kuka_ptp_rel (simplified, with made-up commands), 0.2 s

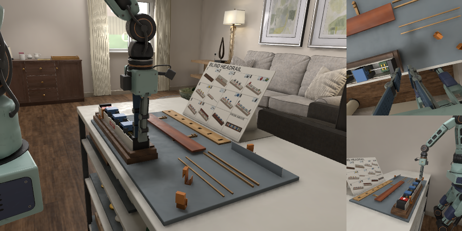R joints -55 24 -49 128 35 39 -9, 396 93 116, 2 6 -100, -18 -98 -6, 22. Torso joints 394. Base. Camera 41 -501 371, 60 75 -28, 79 -62 2

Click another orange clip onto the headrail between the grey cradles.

PTP_REL {A1 4.88, A2 0.07, A3 -3.05, A4 2.78, A5 1.27, A6 -0.83, A7 2.94}
